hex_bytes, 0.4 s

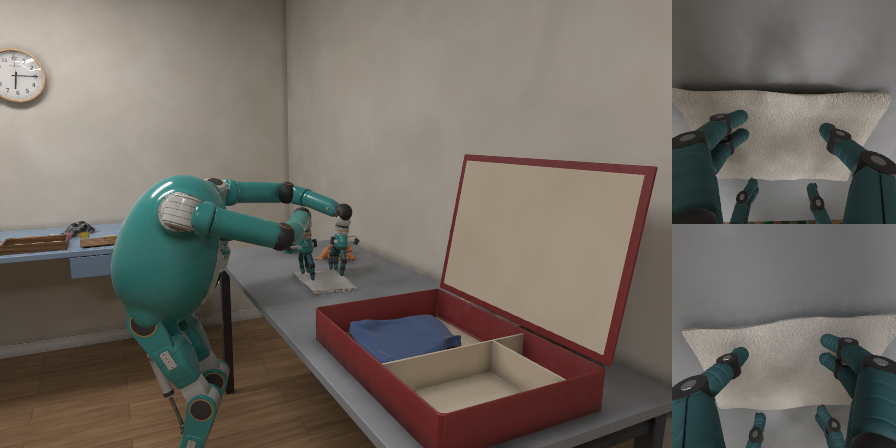R -108 560 1919, 11 99 5, -34 -1 94, 79, tips 0 -49 145, 12 48 147, -12 48 147. L 7 556 1966, -10 99 -5, 34 -1 -94, 79, tips 0 49 146, 12 -48 147, -12 -48 147. Base. Camera 608, 0 18 98, 100 0 0

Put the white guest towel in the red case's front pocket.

80080A82180880B8025E280080080080080080080080080080280081A8008008005E0800800800800800800800800800800800800
